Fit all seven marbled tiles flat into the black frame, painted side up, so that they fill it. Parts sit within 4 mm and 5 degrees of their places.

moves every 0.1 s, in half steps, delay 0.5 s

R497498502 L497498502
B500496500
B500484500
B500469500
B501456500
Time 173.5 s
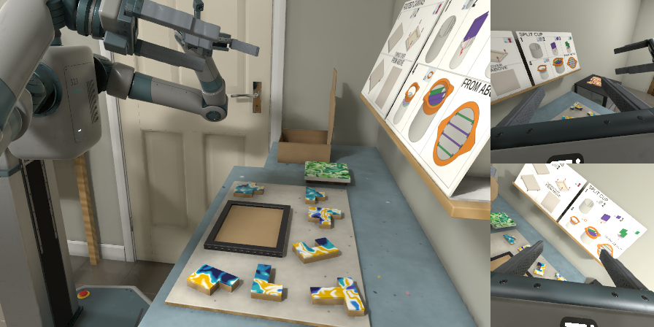C520 R486509417594529516528459413128e402549351 L495510489555513417418487444128e471566597

B501447500
B501442500
R498498501 B501443500
B501450500
B500461500
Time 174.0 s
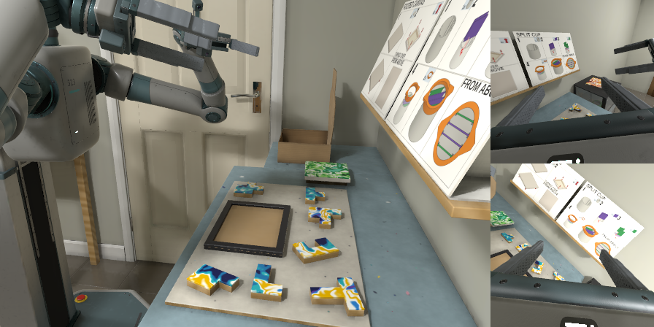C520 R486508411594529516527458413128e402549345 L495510482554513417418486444128e471565591

B500475500
hold
hold
hold
hold
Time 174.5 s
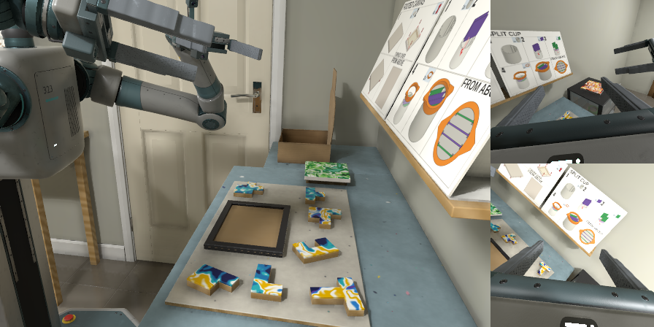C520 R487509380594529516528459413128e402549317 L495510451555513417418487444128e472566563

hold
hold
hold
hold
hold
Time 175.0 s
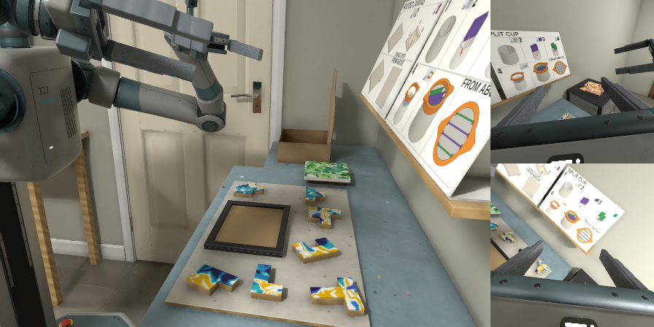C520 R486508378594529516528458413128e403549311 L495510449555513417418487444128e471566557

hold
hold
R497500502500498500490
R498510508497492502500
R498524516493482507484
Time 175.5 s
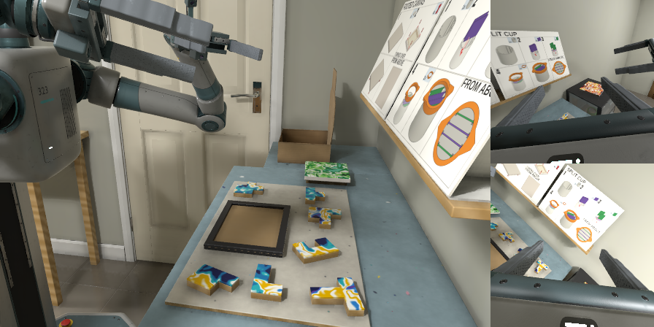C520 R486509377594529516528459413128e402549311 L495510448555513417418487444128e472566556

R497550528486466515500
R497576538479450519490
R497596546474436522500
R494606548471430525490e513550515
R494608548468428524500
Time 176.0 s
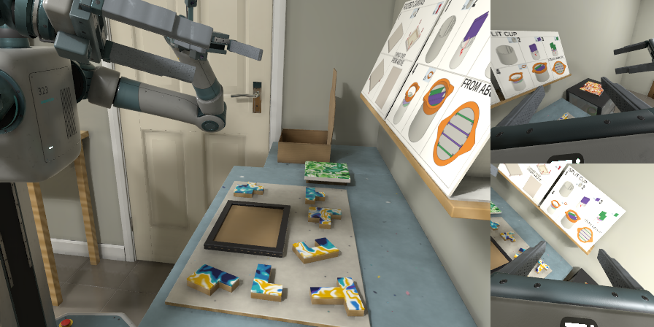C520 R486510377594530518530458414108e402550311 L495510448555513417418487444128e472566556

R491610547465430524490
R490612546462430523500
R488614542460430523500
R490616538459430521500
R490616536457432519500
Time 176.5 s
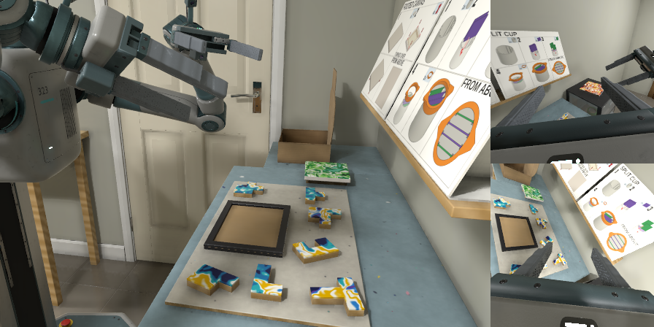C520 R486528385575548545566453441089e401559312 L495510448555513417418487444128e472566556

R492620534454434517500e580506540
R492620534451434514500e575490536
R494620531449436510500e570474532
R496622529448436509500e569466530
R498626526447438504500e570462535
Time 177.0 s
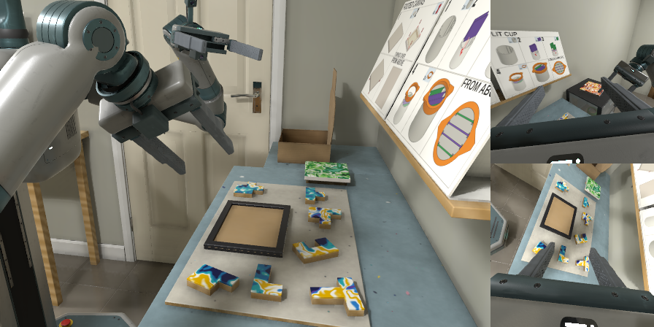C520 R485550393541571558589456490079e411562317 L495510448555513417418487444128e472566556

R501630526445440501500e569466538
R504630524446442495500e568476543
R505626521449448493500e563488547
R504602517462460494500e549498540
R502572511475474495500
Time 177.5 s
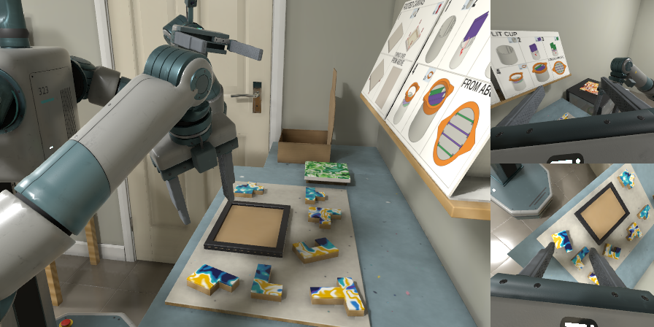C520 R484579400505593537582475551079e427560324 L495510448555513417418487444128e472565556

R500538507
R499516503
hold
R498500501499500498500
hold
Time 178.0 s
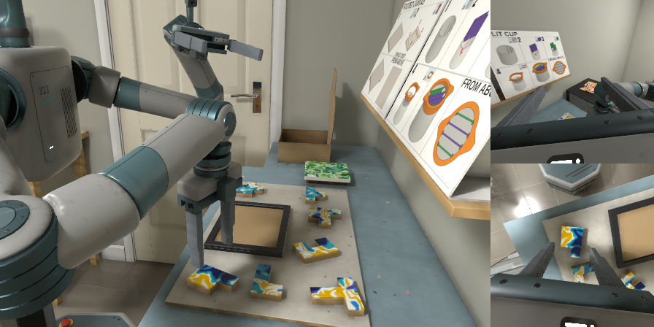C520 R486605405499600503556498583079e440555333 L495510448555513417418487444128e472565556

hold
hold
hold
R497496502
R495494503
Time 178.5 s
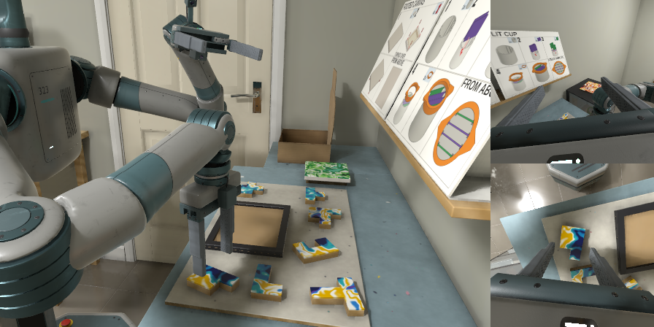C520 R486608405500600500553500585079e442556334 L495510448555513417418487444128e472565556

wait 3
R496520501
R493542500
R491556501
R494552502
R497536502
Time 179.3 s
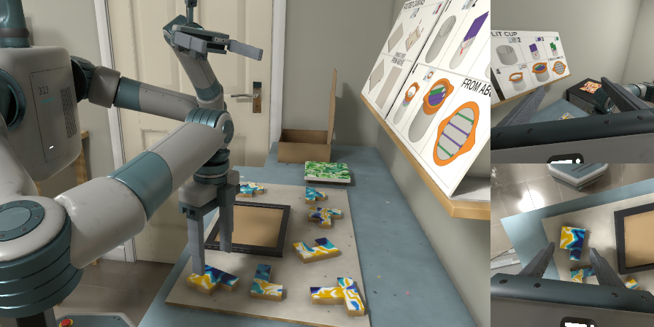C520 R486608405500600500553500585079e442556334 L495510448555513417418487444128e472565556

R498522501
hold
R498502501500500500470
hold
hold
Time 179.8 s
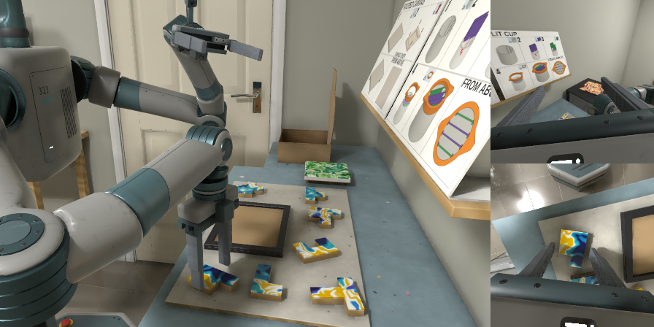C520 R485617405500600500553500585079e440560334 L495510448555513417418487444128e472565556

hold
R497496502
R497482502
R498464504500504500500
R503450515500522500500
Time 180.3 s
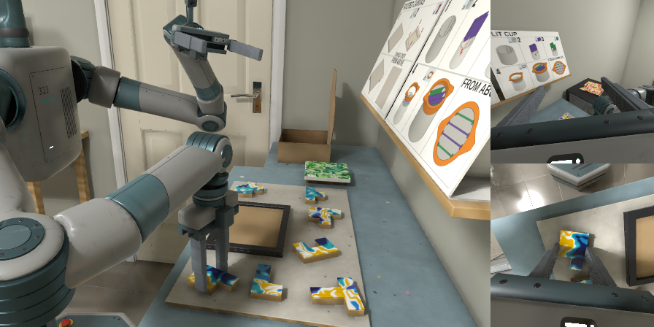C520 R485619405500600500553500585058e440561334 L495510448555513417418487444128e472565556

R509446528500544500500
R515454543500566500500e542472530
R517468549500578500500e545472535
R518478551500582500500
R517486554500584500500e543482538
R517488554502584499500e540478538
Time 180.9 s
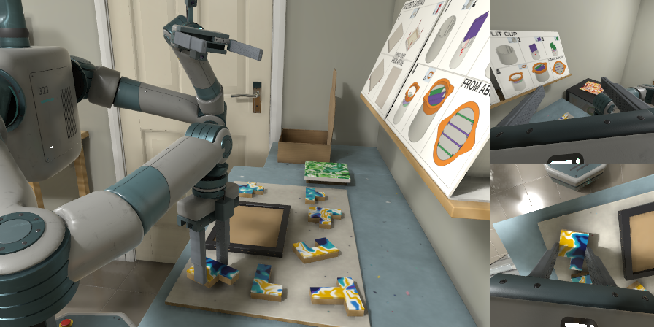C520 R485613406500600500558500581059e441560334 L495510448555513417418487444128e472565556

R519490553502586499500
R518492551502586499500
R516494552500586500500
R517494554500584500500
R517496554500584500500e536484546
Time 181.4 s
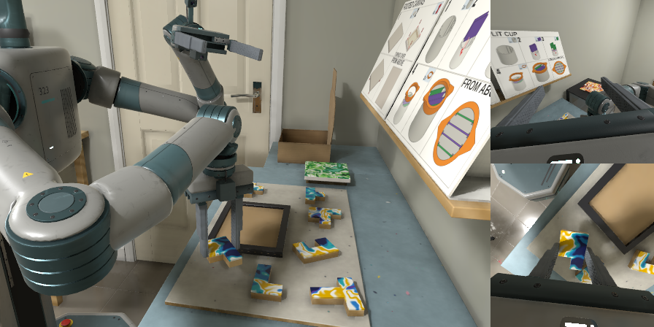C520 R489608416500600500593500537059e449555341 L495510448555513417418487444128e472565556

R519498553499584498500e535478544
R518498551499586498500
R516500552502586499500
R518500551502586499500
R518502551500586500500
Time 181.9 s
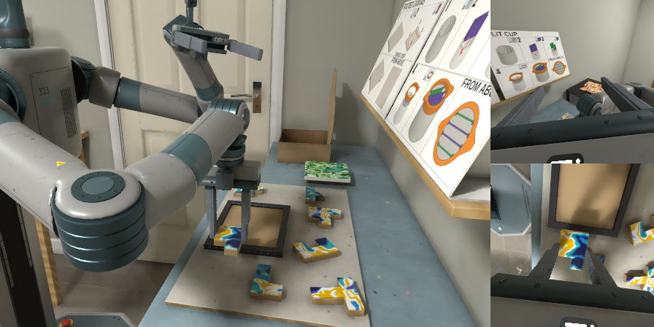C520 R493607427500600500597501475059e457554350 L495510448555513417418487444128e472565556

R519504553500586500500
R517506554500586500500
R516508552499584498500
R517510549499582498500
R515514548499578498500e520492544
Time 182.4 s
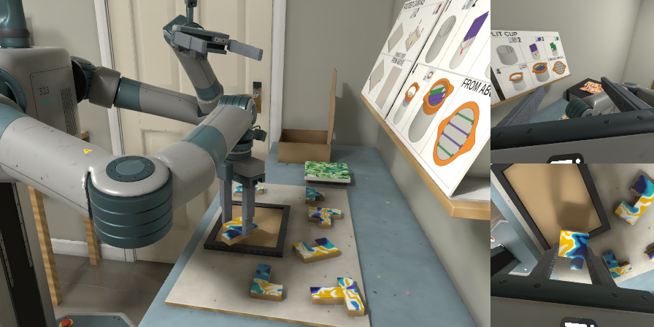C520 R497607438500600500564500423059e463552359 L495510448555513417418487444128e472565556

R513518537502562499500e516488535
R508518526502544499500e511490524
R503512515502524499500
R499506506
hold
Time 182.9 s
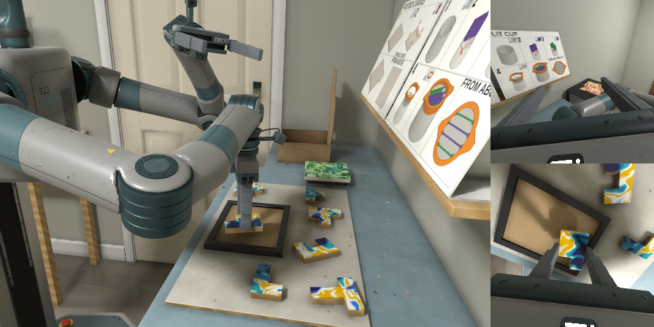C520 R501609448500600500507500400059e468555371 L495510448555513417418487444128e472565556

hold
hold
hold
R502498499
R504500499
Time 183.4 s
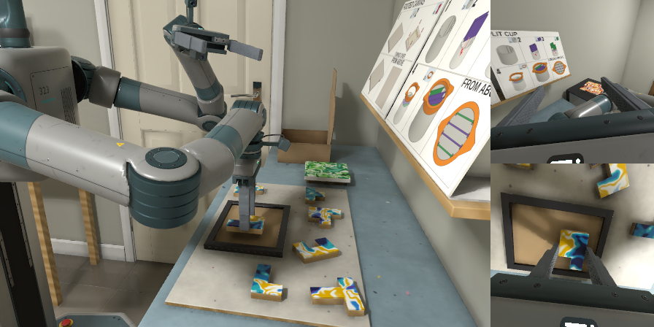C520 R503612453500600500481500402059e470554375 L495510448555513417418487444128e472565556

R506500498
R504500499
R502504499
R500506500
R500510500
R500510500
R498510501
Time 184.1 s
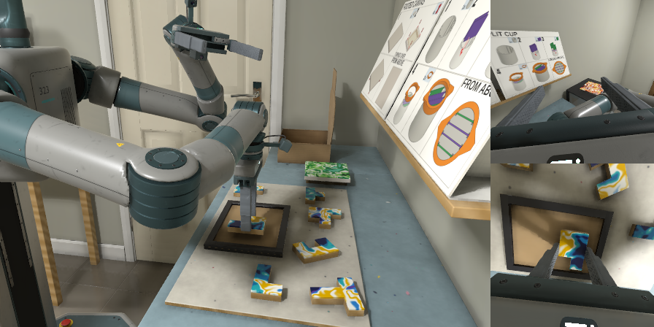C520 R504613453500600500481500402059e470554375 L495510448555513417418487444128e472565556

R497510499
R497510499
R497510499
hold
R498504501
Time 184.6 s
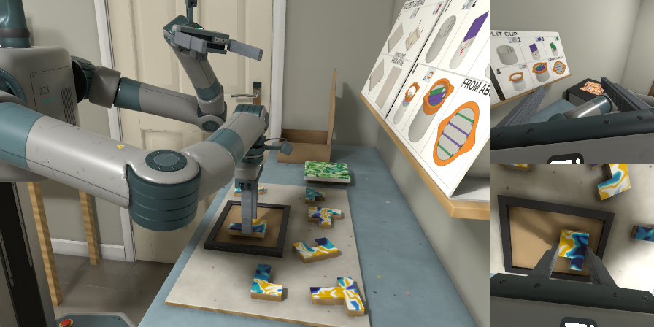C520 R504615453500600500481500402059e470555375 L495510448555513417418487444128e472565556

hold
hold
hold
R498504501
hold
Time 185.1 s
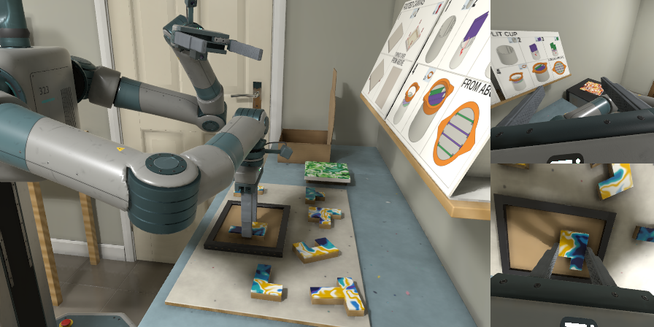C520 R504617453500600500481500402059e470556375 L495510448555513417418487444128e472565556

R498504501500500500510
R498504501500500500509
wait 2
R497494499
R497482499
R501466494
R521452471498498494500
R546446442498494487508
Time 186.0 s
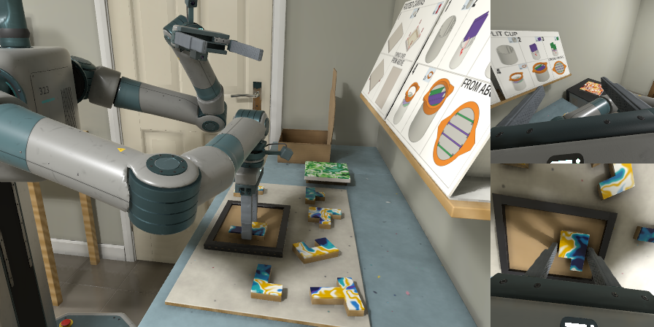C520 R504618453500600500481500402068e470557375 L495510448555513417418487444128e472565556

R570452414497492481500
R583462395497490478516
R591474388496490476500
R593480384496490473509
R593486384496490473500
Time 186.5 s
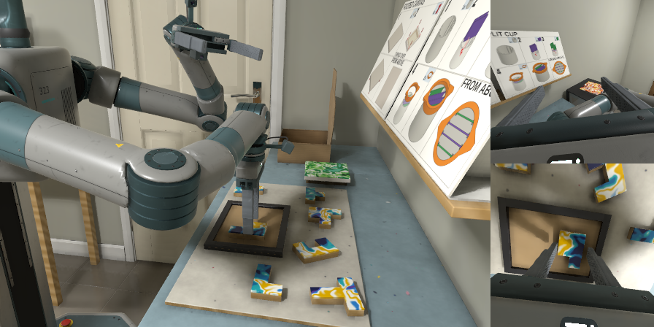C520 R506612450502600500482500402068e470554374 L495510448555513417418487444128e472565556

R593488384496490473508
R594492385496490473500
R592498387496490473509
R591504388499490474500
R583510395499490477500
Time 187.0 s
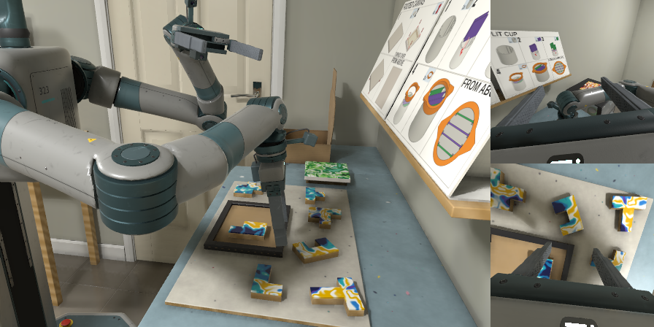C520 R524606428518598498489500401092e465548361 L495510448554513417418487444128e472565556

R564516420499492481500
R544518448500494486500
R522514475
hold
hold
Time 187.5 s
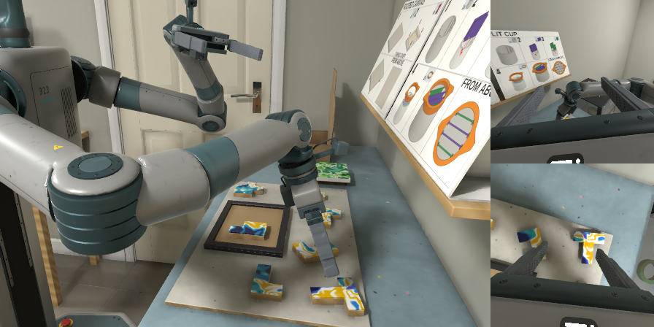C520 R544605404535594499497500400109e457548349 L495510448555513417418487444128e472565556

hold
hold
hold
R501516502499500498500
R506534501
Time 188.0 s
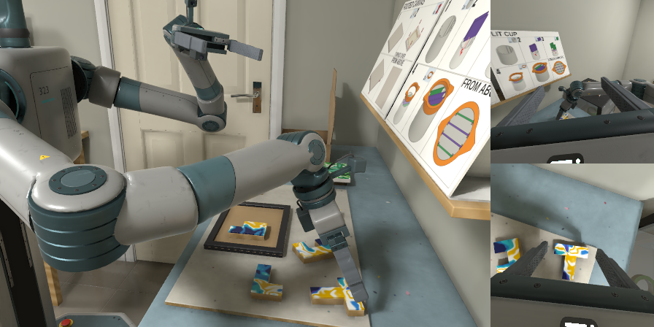C520 R552609394542591500500500400109e454550345 L495510448555513417418487444128e472565556

R506546501
R503542501
R500530500500502500500
R498518501
hold
R498502501500500500470
hold
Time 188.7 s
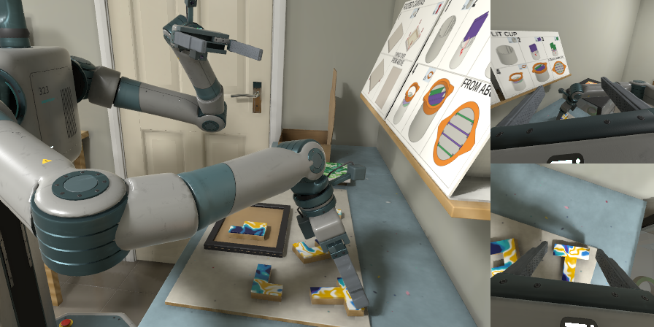C520 R553613394543590500500500400109e454553346 L495510448555513417418487444128e472565556

hold
hold
R498494501
R497482502e507486503
R495464506
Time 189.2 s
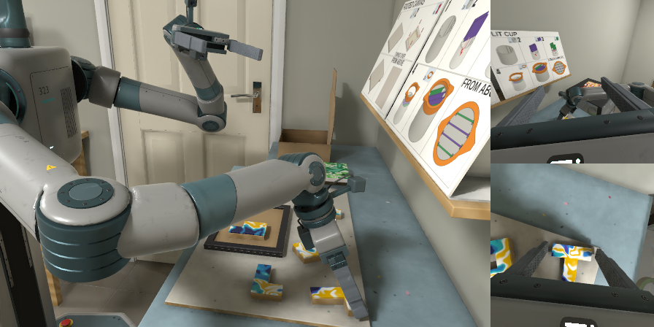C520 R553618394543590500499500400093e454555346 L495510448555513417418487444128e472565556

R484446533499502498500
R469436565500504500500
R454444599500508500500
R444458620498510501500
R437474632498510501500
R437484635500510500500
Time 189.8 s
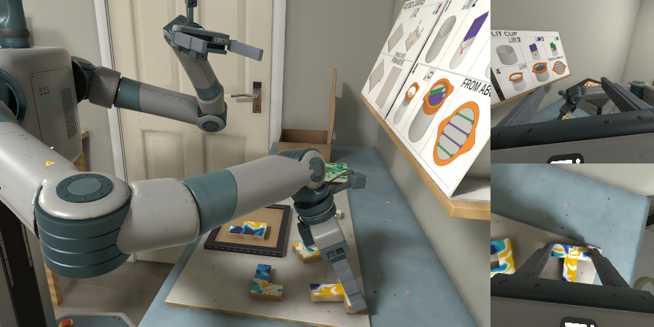C520 R553615395543590500499500400088e454553346 L495510448555513417418487444128e472565556

R435490636500510500500
R435494636501510502500
R435498636501510502500e546506589
R435502636500510500500
R437510632500510500500
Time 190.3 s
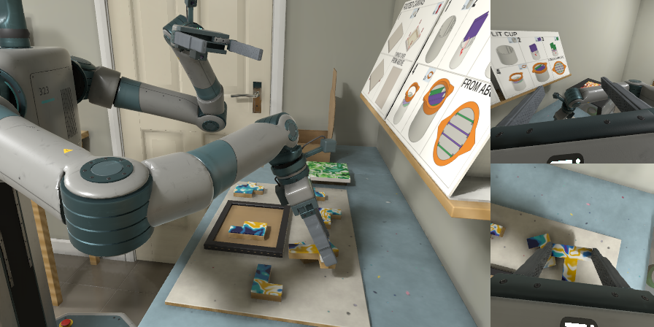C520 R543606416543590497493500400088e459550352 L495510448555513417418487444128e472565556

R441516623500510500500
R453520595
R468522563500504500500
R483516531
hold
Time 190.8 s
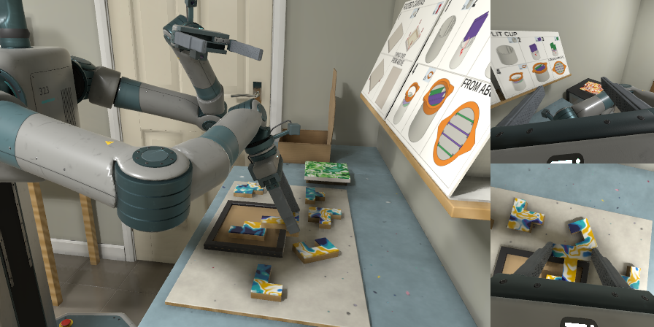C520 R531605442543590494486500401088e468552369 L495510448555513417418487444128e472565556

R497500502
hold
hold
hold
hold
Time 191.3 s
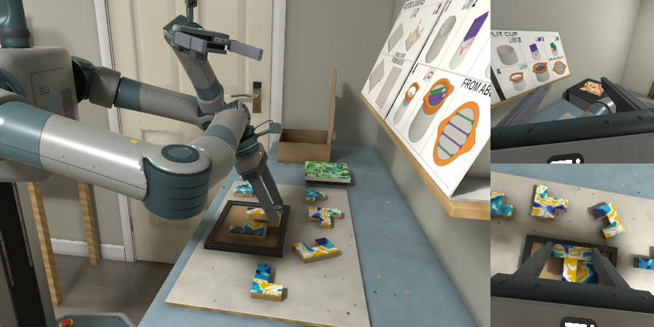C520 R522610461542590492481500402088e473556384 L495510448555513417418487444128e472565556

R499498498
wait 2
R497500499500502500500
R497504499
R497508499
R497512499
R497512499
R497512499
R499512498
R497512499
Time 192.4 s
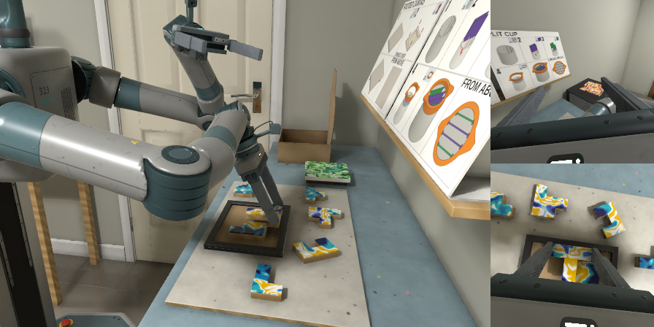C520 R522610461542590492481500402088e473556385 L495510448555513417418487444128e472565556

R499512498
R498510497
R499508496
R498506497
hold
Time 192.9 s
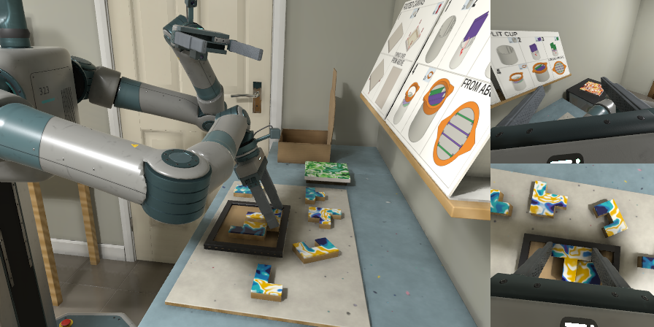C520 R522613461542590492481500402088e473558385 L495510448555513417418487444128e472565556

hold
hold
hold
R500500500500500500510
R500500500500500500509
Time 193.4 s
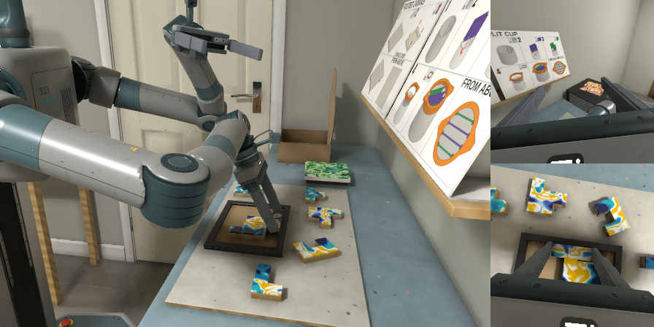C520 R522616460542590492481500402088e472559384 L495510448555513417418487444128e472565556

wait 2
R497494499
R497482499
R497466495
R491452470
R484444438500500500503
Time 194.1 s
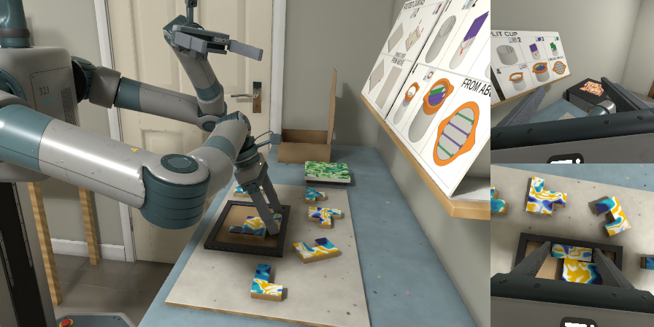C520 R522616460542590492481500402097e472560384 L495510448555513417418487444128e472565556

R475450403
R471462382499500503500
R470476370e450482384
R469486366499500503504e441482381
R468492367e432486382
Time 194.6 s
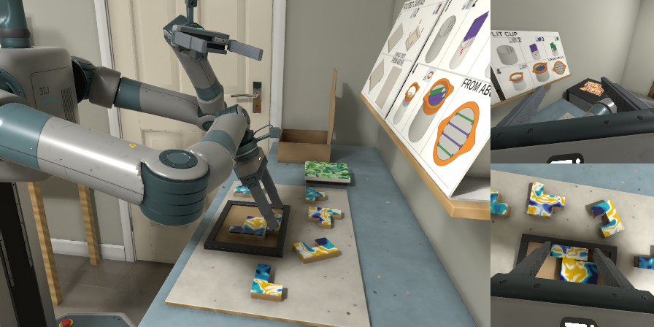C520 R522611458542590492481500402097e472557383 L495510448555513417418487444128e472565556

R466498368499500503503e424490385
R468506372e420494393
R471512379499500503500e420496404
R477520409e437504432
R484522441e456506457
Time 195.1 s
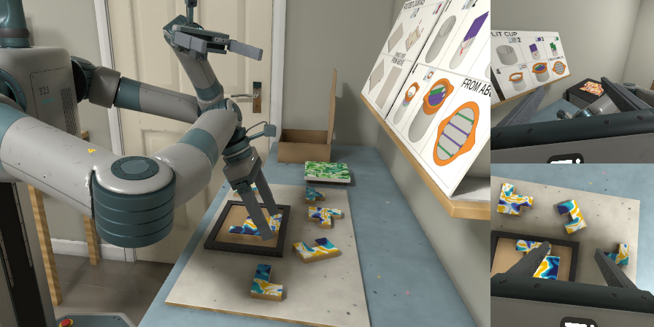C520 R516605432541591492481500402104e464553360 L495510448554513417418487444128e472565556

R491518472
R495508489501500502503
hold
hold
hold
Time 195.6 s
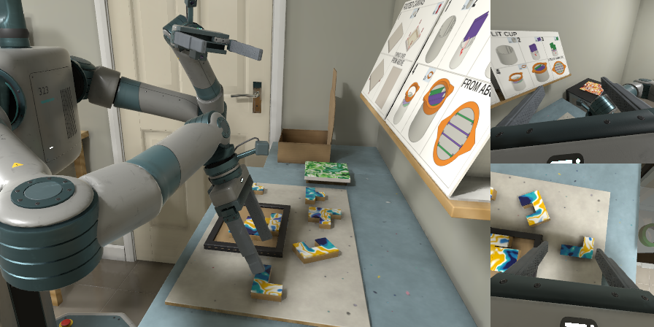C520 R510607408540591492481500402107e447551338 L495510448554513417418487444128e472565556

hold
R499498503
hold
hold
hold
hold
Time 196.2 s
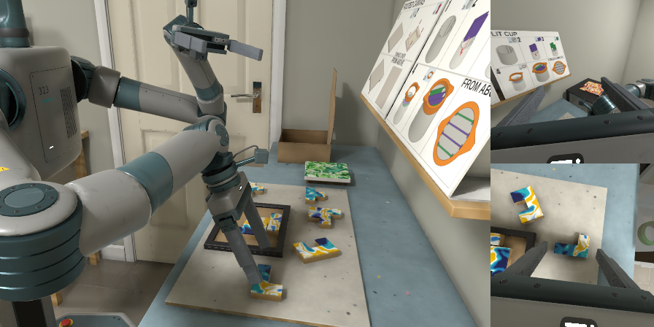C520 R510609405539592493481500402110e444552335 L495510448555513417418487444128e472565556

hold
hold
R498496504
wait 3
R502518499
R504536499499502498500
R504546499
R503540501
R500528500
R498520501
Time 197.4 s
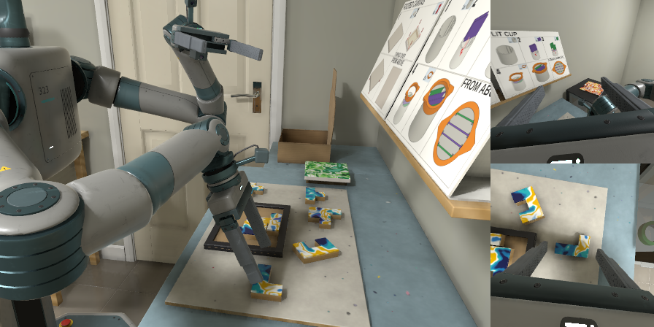C520 R510609406539592493481500402110e444552335 L495510448555513417418487444128e472565556

hold
R498502501500500500469
hold
hold
R498498501
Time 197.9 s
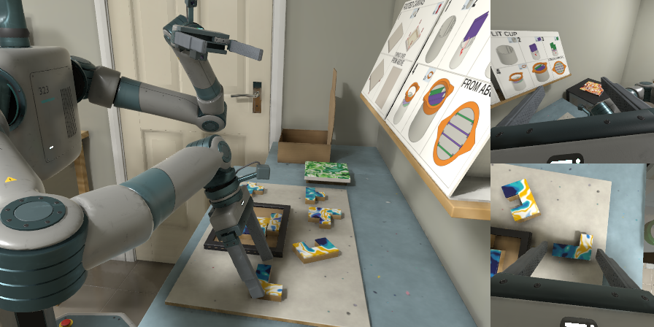C520 R511617405540591492480500402110e444556336 L495510448555513417418487444128e472565556

R498496501
R498482501
R498466504500496500500
R500450517500480500500
R498444533500462500500
R501452548500444500500e505468497
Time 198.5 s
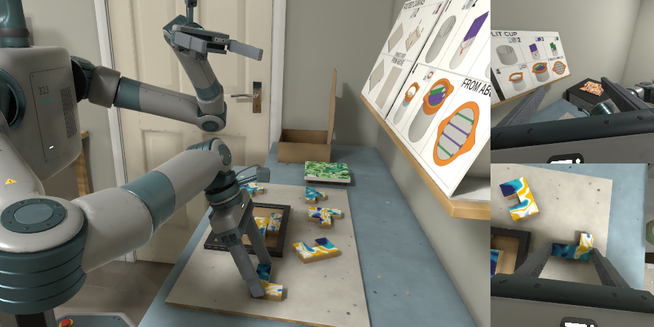C520 R511618405540591492480500402088e444557336 L495510448555513417418487444128e472565556

R500464558500432500500
R499478563500426500500
R498484564500424500500
R497490563500424500500
R497490563500424500500
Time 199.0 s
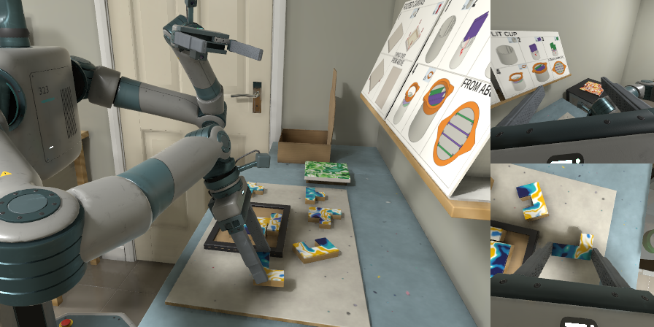C520 R511610408540591497493500400088e444554335 L495510448555513417418487444128e472565556

R496494561502424499500
R494496562502424499500
R493498561502424499500
R493500561500424500500e531498532
R493504558500424500500e535500537
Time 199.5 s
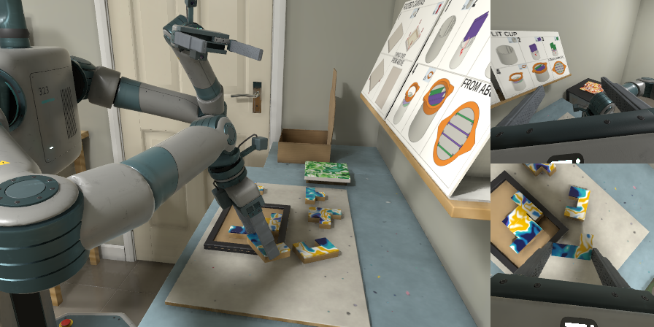C520 R511607421536592518546499411088e445550335 L495510448555513417418487444128e472565556

R494510555500430500500
R493516543500444500500
R494518531502462499500
R496512515502480499500
hold
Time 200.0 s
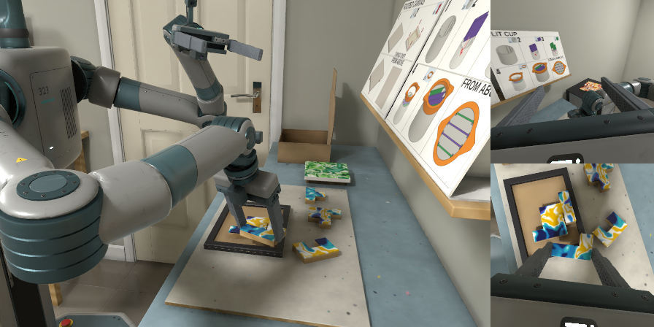C520 R510607433520592534586500449088e449550339 L495510448555513417418487444128e472565556

hold
hold
hold
R497502502499498498500
R495504503
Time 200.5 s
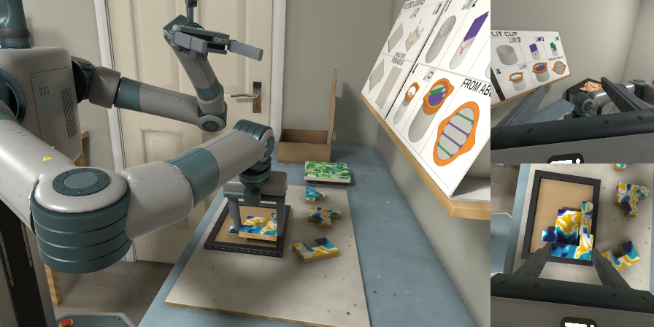C520 R510610441508591540598500480088e454551345 L495510448555513417418487444128e472565556

R493508504
R495508503
R497510502
R498510501
R498512501
R498510501
R498510501
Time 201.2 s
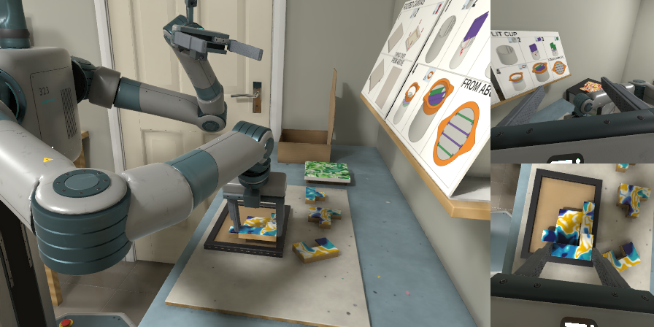C520 R509611441508591540598499481088e454552345 L495510448555513417418487444128e472565556

R498510501
R498510501
R500510500
R500506500
hold
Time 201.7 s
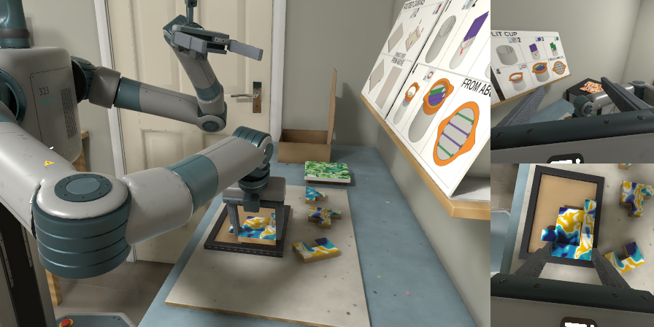C520 R509614441508591540598500481088e454553346 L495510448555513417418487444128e472565556

hold
R498500501500500500510
R498500501500500500509
hold
hold
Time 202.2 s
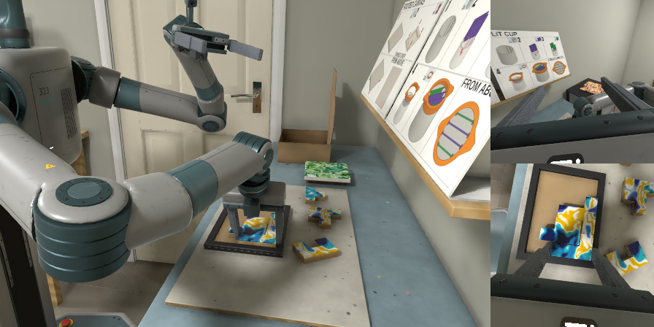C520 R509616441508591540598500481088e453554346 L495510448555513417418487444128e472565556

R497488502
R498472501
R518452498500492500500
R550438488500478500500
R584442477500462500504
